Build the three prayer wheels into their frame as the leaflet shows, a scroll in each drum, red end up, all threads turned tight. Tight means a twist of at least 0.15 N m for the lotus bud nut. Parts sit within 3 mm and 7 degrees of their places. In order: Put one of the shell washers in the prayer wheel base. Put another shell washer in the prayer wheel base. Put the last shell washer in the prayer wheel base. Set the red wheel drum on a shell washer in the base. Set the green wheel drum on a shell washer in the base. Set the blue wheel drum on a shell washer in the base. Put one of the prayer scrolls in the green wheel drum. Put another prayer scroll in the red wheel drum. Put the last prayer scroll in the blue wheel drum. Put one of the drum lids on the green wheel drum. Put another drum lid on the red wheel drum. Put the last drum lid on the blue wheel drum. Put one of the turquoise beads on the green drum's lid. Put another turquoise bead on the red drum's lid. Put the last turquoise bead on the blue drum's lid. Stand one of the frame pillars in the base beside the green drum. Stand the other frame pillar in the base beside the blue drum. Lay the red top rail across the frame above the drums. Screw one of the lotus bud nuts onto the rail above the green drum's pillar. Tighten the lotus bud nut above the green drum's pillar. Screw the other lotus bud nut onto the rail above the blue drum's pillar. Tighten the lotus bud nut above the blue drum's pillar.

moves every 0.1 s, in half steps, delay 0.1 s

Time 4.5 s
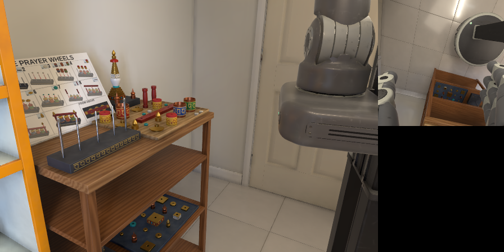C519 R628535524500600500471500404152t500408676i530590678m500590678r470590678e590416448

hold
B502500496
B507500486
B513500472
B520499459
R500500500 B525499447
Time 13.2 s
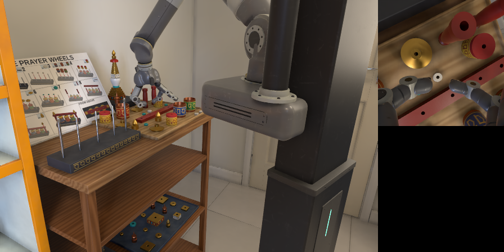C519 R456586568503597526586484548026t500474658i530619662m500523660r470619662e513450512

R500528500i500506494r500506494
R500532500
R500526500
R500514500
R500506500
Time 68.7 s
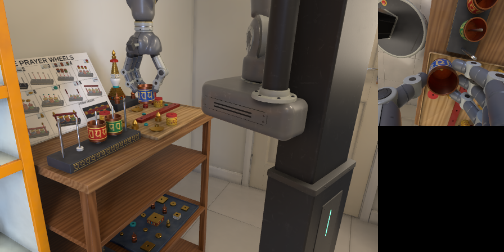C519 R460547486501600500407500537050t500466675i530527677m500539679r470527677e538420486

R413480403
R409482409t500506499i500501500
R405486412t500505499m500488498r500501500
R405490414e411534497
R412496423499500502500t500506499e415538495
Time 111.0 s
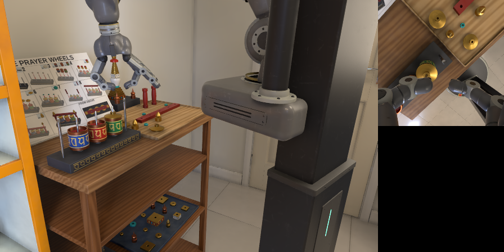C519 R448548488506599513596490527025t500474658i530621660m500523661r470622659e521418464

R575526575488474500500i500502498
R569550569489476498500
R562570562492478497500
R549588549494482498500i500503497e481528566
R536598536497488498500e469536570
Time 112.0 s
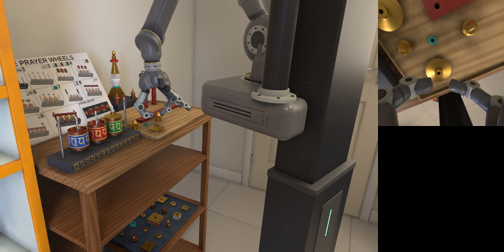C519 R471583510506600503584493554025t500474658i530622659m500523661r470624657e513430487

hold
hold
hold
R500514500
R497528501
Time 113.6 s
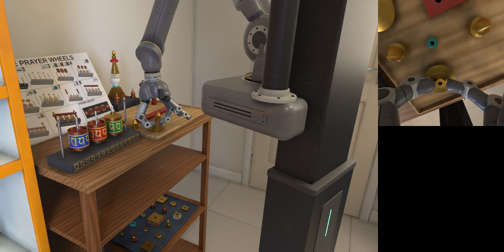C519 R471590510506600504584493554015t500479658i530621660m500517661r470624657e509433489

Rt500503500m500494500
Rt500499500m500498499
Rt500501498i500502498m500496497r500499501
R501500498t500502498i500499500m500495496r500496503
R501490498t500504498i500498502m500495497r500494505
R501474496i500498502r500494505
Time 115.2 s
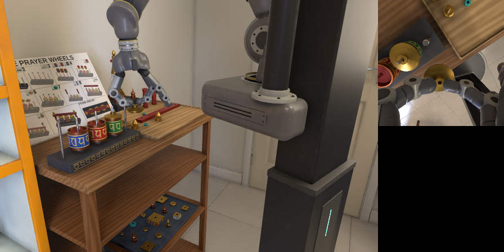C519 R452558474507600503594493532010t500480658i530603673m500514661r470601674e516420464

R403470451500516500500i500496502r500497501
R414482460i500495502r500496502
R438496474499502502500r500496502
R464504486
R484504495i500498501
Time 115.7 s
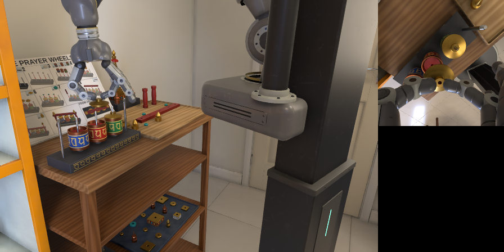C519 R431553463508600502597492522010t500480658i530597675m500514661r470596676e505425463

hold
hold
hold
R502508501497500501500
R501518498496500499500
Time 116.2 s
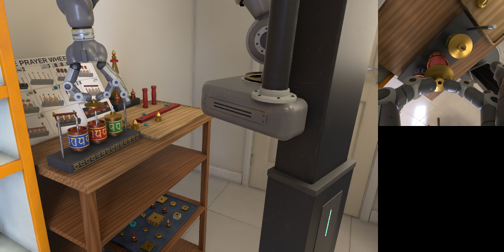C519 R429553463507600502597493522010t500480658i530595676m500514661r470595676e504425463

R500522500
R500520500
R503520499
R500524500
R499534502
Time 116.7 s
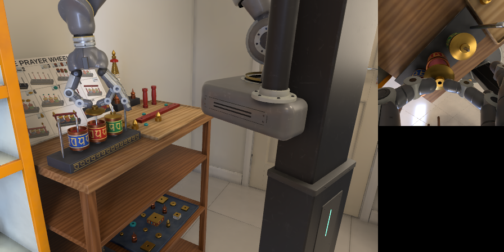C519 R429559462507600500597493522010t500481658i530595676m500514661r470595676e501428464

R500540500
R500532500
R500520500t500505498m500491496
hold
hold
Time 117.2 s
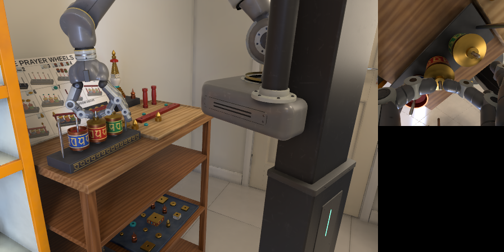C519 R429567463507600500597493522009t500481658i530595676m500513661r470595676e497431465

R500502500500498500500t500504498m500493496
Rt500501499m500498499
R500502500500496500500t500499500m500501500
R500500500500496500500t500498500m500502500
R501488498t500496500m500504500
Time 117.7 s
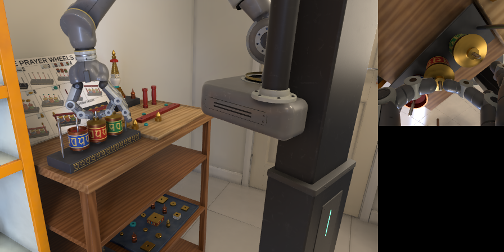C519 R429568463507600500597493524009t500481658i530595676m500513660r470595676e497431465

R502472501t500495500m500505500
R502446504500498500500t500494500i500515492m500509500r500514492e529480500
R501426510t500496500i500520489r500520488e539474499
R503428528501496498500t500498500i500523485r500520487
R505444551501492498500i500515489r500515490
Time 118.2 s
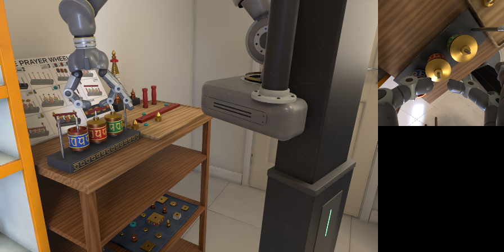C519 R429554464507600501596493526025t500474658i530610669m500522661r470609668e505425465

R509476578499488497500i500511491r500510492
R513506597501484496500m500500499r500508494
R513534604502484497500i500504497r500505496
R513552601502484497500
R510562598501484498500
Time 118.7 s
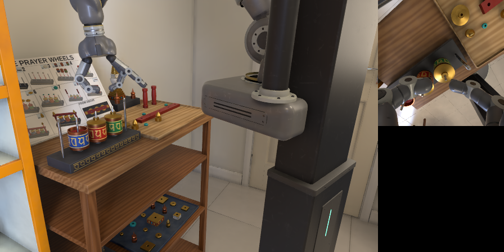C519 R432553485509600502593491537026t500474658i530624658m500523660r470624658e506427471

R513568594503486499500
R513574590503486499500e478542555
R512576584503486499500e478548555
R508574572503488499500e478546545
R506564557504492501500e481540536
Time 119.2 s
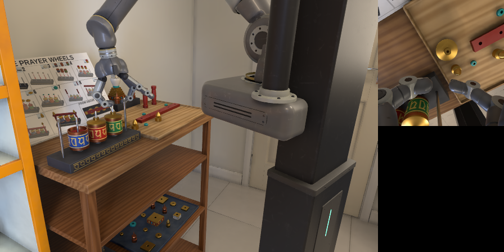C519 R435574513511599505585488551026t500474658i530624657m500523660r470625657e498441488

R504548534503494502500e485528523
R502530516
R501514506
hold
hold
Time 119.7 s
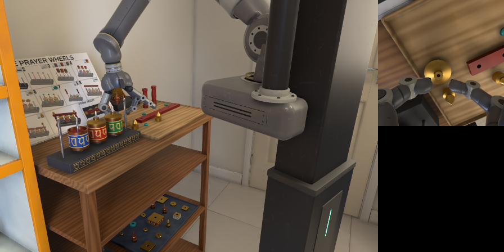C519 R436584520510599506583488554026t500474658i530624657m500523660r470625657e496445492

hold
R500514500
R498528499
R498530499
R500522500
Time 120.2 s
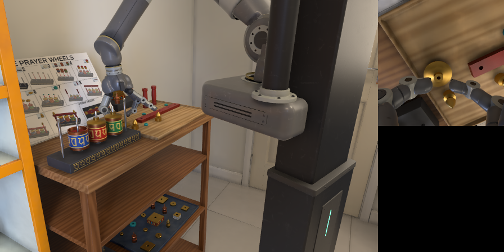C519 R436588520510599506584488554026t500474658i530624657m500523660r470625657e494448493

R500510500
hold
hold
hold
Rt500505500m500495500
hold
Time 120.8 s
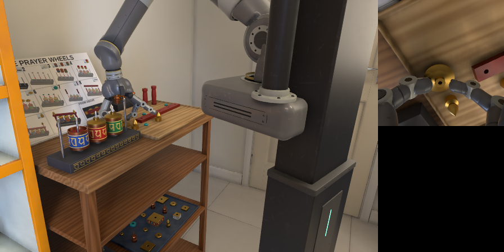C519 R436590520510599507584488554025t500475658i530624657m500523660r470625657e493449493

hold
Rt500504500m500495500
Rm500495500
Rt500503500m500495500
Rt500504500m500495500
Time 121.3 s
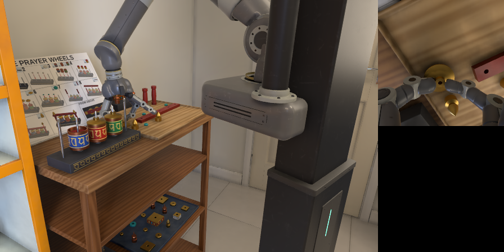C519 R436590520510599507584488554011t500480658i530624657m500515660r470625657e493449493

Rt500504500m500495500
Rt500500499m500499499
Rt500501498i500498501m500496497r500498501
Rt500503497i500494505m500493495r500494505
Ri500493506m500492496r500493506
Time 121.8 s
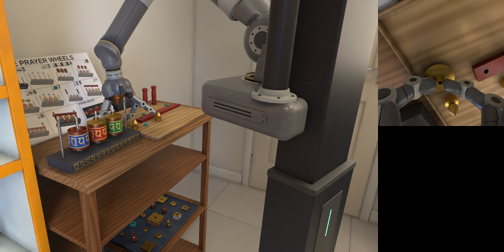C519 R436590520510599507584488554010t500481658i530622659m500514660r470622659e493449493

R500494500t500505498i500492506r500492506
R500482500i500492506m500492496r500492506
R500462493i500492506m500492496r500492506
R498438482500502500500i500492505r500492505
R492422461500506500500i500492505r500492505
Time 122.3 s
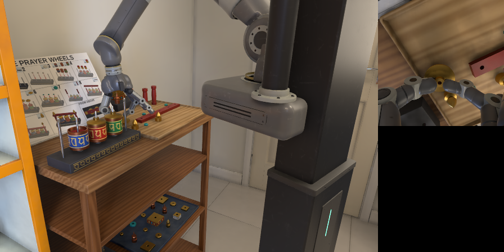C519 R436582518510599507584488553009t500481658i530610668m500513660r470610668e496444490

R485416435499508497500i500492505r500492505e523454458
R481418416499510497500i500492504r500492505
R479426405498514499500
R476434398500514500500
R476444394501514498500i500495502
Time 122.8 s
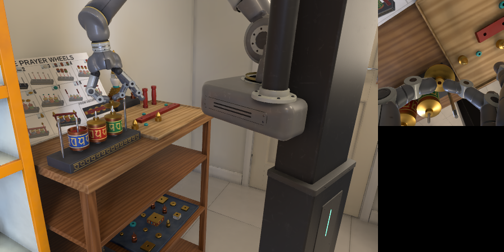C519 R430560495510599506589489544009t500481658i530599674m500513660r470600675e501432476

R476452391499516497500
R474458390498516499500
R473464387498516499500e495492461
R476470384498516499500e490498465
R476484391500514500500
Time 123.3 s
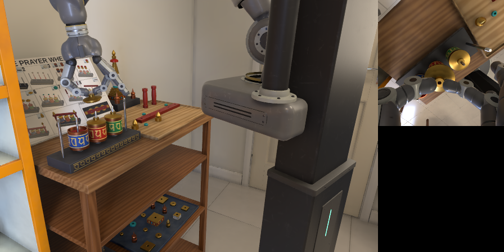C519 R423549463512599504595488529009t500481658i530595676m500513660r470600675e499428463

R480502403500512500500
R485514428497510501500
R491522463
R496520488
R499510497500500500500
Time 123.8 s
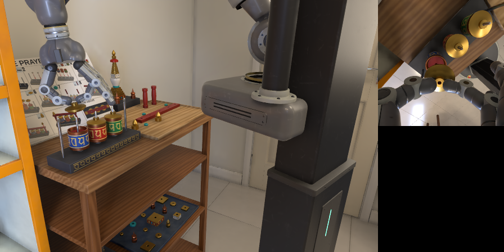C519 R420553447512599503597488522009t500481658i530595676m500513660r470599675e494431457

hold
hold
hold
R502508501499500502500
R504518501
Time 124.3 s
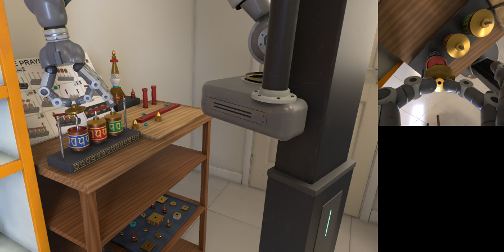C519 R420553447512599503597488522009t500481658i530595676m500513660r470599675e494431457

R503522502
R502520501
R500520500
R502526501
R502536501
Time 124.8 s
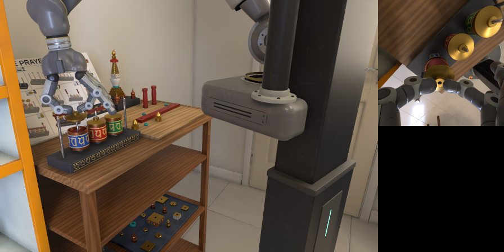C519 R420560447511599503597488522009t500481658i530595676m500513660r470599675e492433458

R502542501
R501532498
R503520499
R503510499
hold
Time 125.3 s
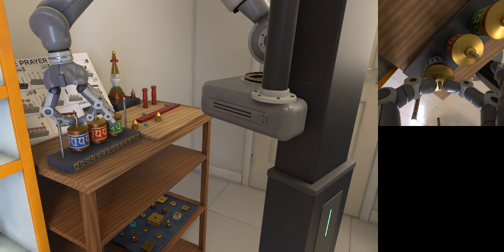C519 R420567447511599503597488522009t500481658i530595676m500513660r470599675e488436458

hold
Rt500504498m500494497
R501500498500498500500t500501499m500498499
Rt500499500m500501500
R501498498500496500500t500498500m500502500
R500484500t500496500m500504500
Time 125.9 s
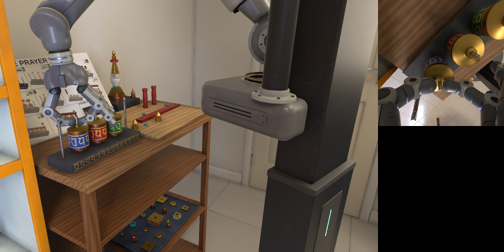C519 R420567447511599503596488524010t500480658i530595676m500514660r470599675e488436458

R501466503t500493500i500507497m500509500r500506497e516488505
R502444504t500495500i500518490m500509500r500514491e526478505
R505432510i500520488r500514491
R518438535i500518488m500503500r500512491
R536454566499502497500i500513490r500513490
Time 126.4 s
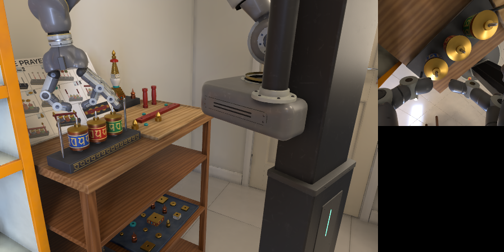C519 R422553450511599503596489525025t500475658i530615665m500523660r470613666e497430459

R549472597499504497500i500509493r500510492
R558488612500506500500r500507494
R562502617i500503497r500503497
R561512619501504498500r500502498
R559524618501504498500e525498542
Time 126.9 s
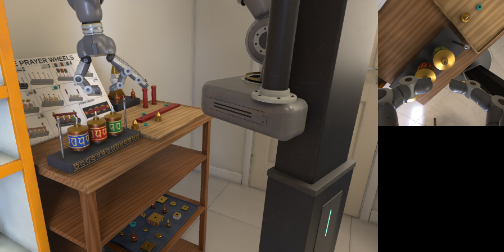C519 R438551481511599502597489521026t500474658i530624658m500524660r470624657e509424467

R559534615501504498500
R561544611500506500500
R557554607500506500500
R551568600
R545582589501502498500
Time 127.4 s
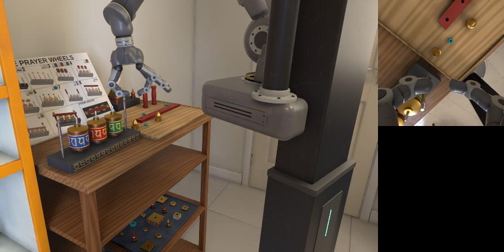C519 R452562508512599501598488517026t500474658i530624657m500524660r470624657e511426477

R534590565503504499500
R522590543e473544549
R510568521
R505544508
R500520500
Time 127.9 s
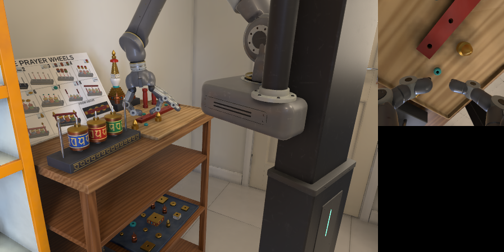C519 R459585522512599502598488515026t500474658i530624657m500524660r470624657e504438492

hold
hold
hold
R500510500m500499500
R500520500t500502499i500499502m500496498r500498502
R500530500t500501500i500501500m500499500r500501500
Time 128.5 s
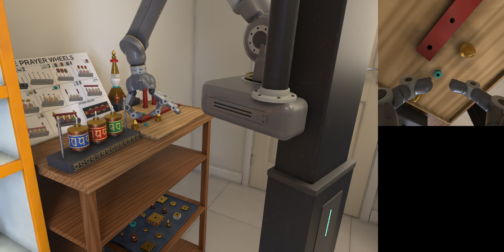C519 R459586522512599502598488515026t500474658i530624657m500524660r470624657e503439492

R498532499t500502499i500499502m500497499r500499501
R498524499t500501500i500499500m500501501r500501499
R500516500i500499500
Ri500501499r500503497
hold
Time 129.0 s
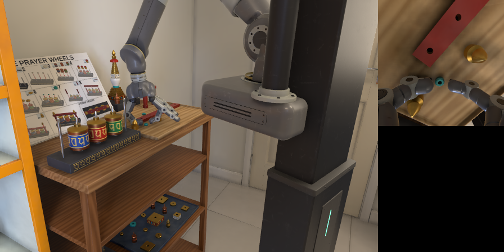C519 R459593522512599502598488515023t500476658i530623658m500522660r470622659e500443494

hold
Rt500504500m500496500r500503498
Rt500505500m500495500
Rt500505500m500495500
Rt500504500m500495500
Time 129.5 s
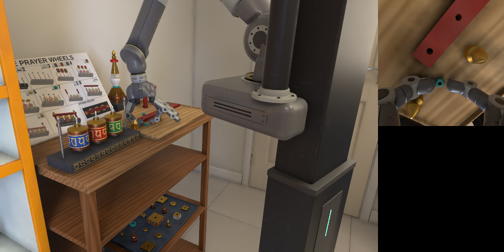C519 R459593522512599502598488515015t500480658i530624657m500518660r470624657e500443494

Rt500503500m500495500
Rt500503500m500495500
Rt500504500m500495500
Rt500500499m500498499
Rt500502498i500497503m500495497r500496503
Rt500503497i500493506m500492495r500493506
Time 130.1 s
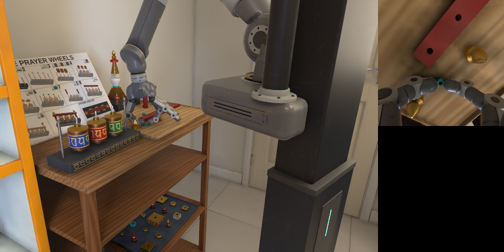C519 R459593522512599502598488515009t500482659i530624657m500514661r470625657e500443494

R500500500t500504497i500493506m500492495r500492506
R500490500t500505497i500492506m500491495r500492506
R500476500i500492506r500492506
R499450497i500492506r500492505
R499426494i500492505r500492505
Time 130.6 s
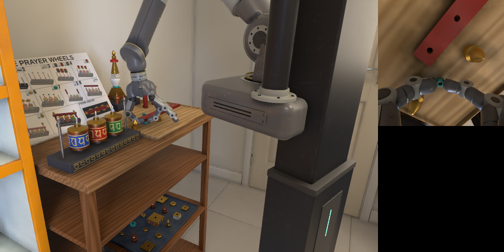C519 R459589522512599502598488515009t500481658i530614666m500514660r470613666e502439492

R492404483i500492505r500492505e545450467
R485394469i500492505r500492505e546448459
R477396451497500501500i500492505r500492504
R469406434497502501500r500492504
R461422417499502502500r500493504
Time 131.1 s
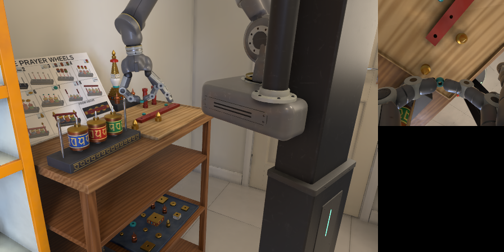C519 R455563513510599502598489515009t500481658i530602674m500514660r470601673e513425479

R454436406
R451456396499500502500
R451478396
R456504409499502502500
R464524427
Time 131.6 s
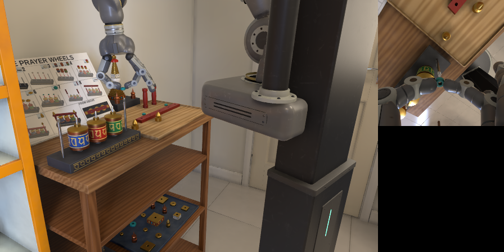C519 R442550487509600502599491514009t500481658i530600675m500514660r470595676e512422467

R478532457
R490530482
R499516494498500503500
hold
hold
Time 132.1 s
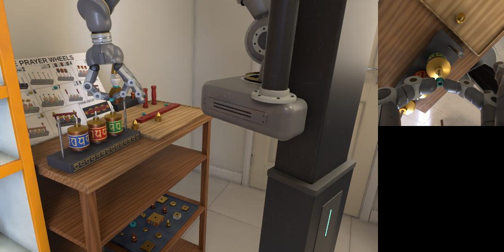C519 R438557478508600501599492513009t500481658i530600675m500514660r470595676e508424467

hold
R501510503498500499500
R502520501
R502524501498500499500
R500520500e490510515
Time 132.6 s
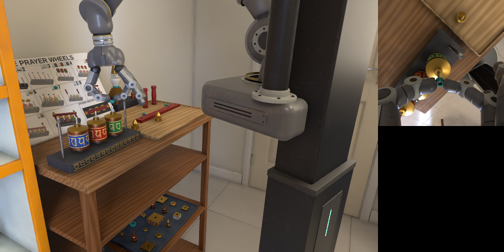C519 R438559478508600500599492514009t500481658i530600675m500514660r470595676e506426468

R500520500
R501522503
R500520500
R501516498
R502510501
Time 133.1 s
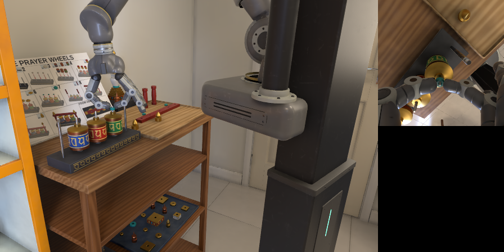C519 R438565478508600500599492514009t500481658i530600675m500514660r470595676e503428470

hold
hold
Rt500504498m500494497
R500500500500498500500t500501499m500498499
R500500500500496500500t500499500m500501500
